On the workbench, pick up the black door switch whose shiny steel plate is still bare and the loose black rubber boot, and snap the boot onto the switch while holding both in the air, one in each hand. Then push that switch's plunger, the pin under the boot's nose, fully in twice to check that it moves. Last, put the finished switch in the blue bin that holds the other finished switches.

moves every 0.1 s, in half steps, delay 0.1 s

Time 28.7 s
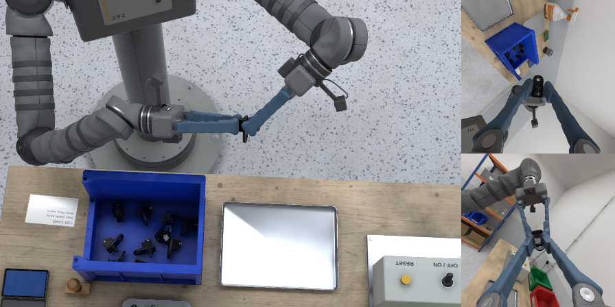C570 R514837384597479487475425439014e394912399 L520837382434557452475422442024e571872454

L517496498e500494500
hold
L508498498
L507498500500500500504
hold
hold
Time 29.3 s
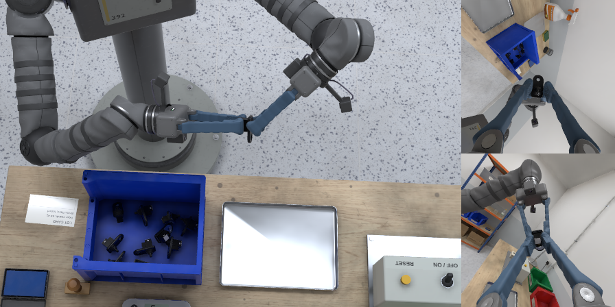C570 R517837384597479487475425439014e396911399 L522836382433557452475422442025e571872454

hold
hold
hold
L500500500
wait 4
L500500500
hold
hold
hold
L500500500500500500511
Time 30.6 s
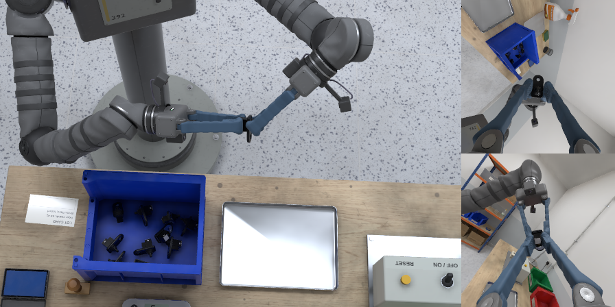C570 R516837384597479487475425439014e396911399 L521836382433557452475422442025e571872454

hold
hold
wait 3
L503500499
L511498497
L523496497
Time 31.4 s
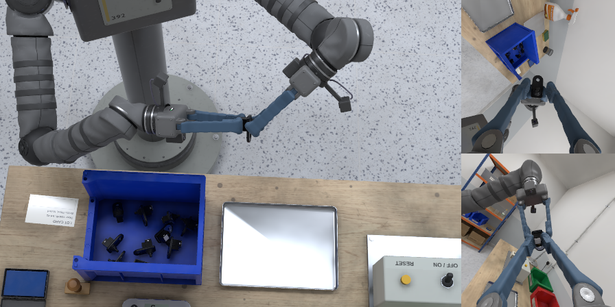C570 R516837384597479487476425439014e395911399 L521836382433557452475422442036e571872454

L531496495
L533496496
L526498494501500498500
L518498497
L511498497
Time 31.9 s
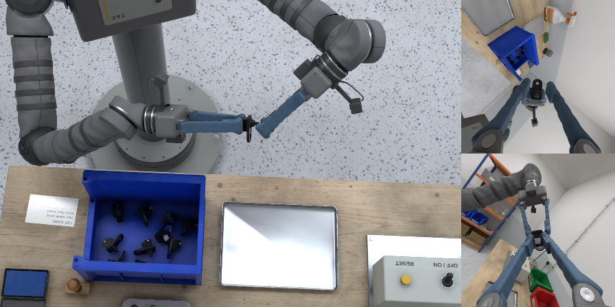C570 R516837384597479487476425439014e395911399 L527835381433557453475422442036e573870456

hold
hold
L500500500500500500464
hold
hold
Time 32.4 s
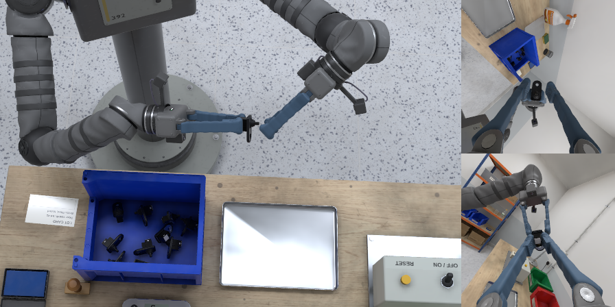C570 R516837384597479487476425439014e395911399 L528835381434558453474423442036e573868456

hold
hold
hold
L497500501
L490502501
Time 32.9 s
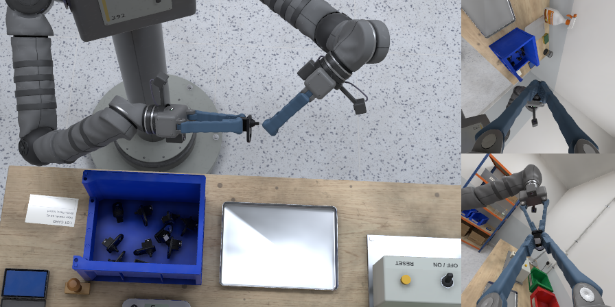C570 R516837384597479487476425439014e395911399 L528835381434558453474423442000e573868456

L480504502
L473506503
L470506504
L472506505
L476506502
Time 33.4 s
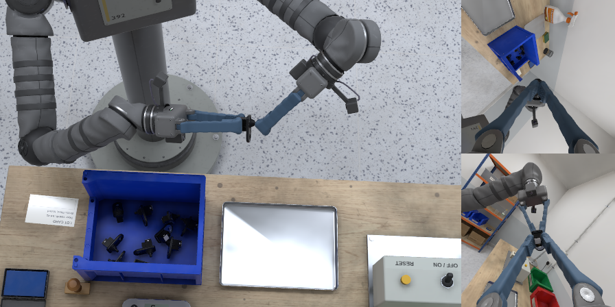C570 R516837384597479487476425439014e395911399 L524836381434558452474423442000e572870455

L482506503500502500500
L487504502
L500502500
L513498498
L524496498
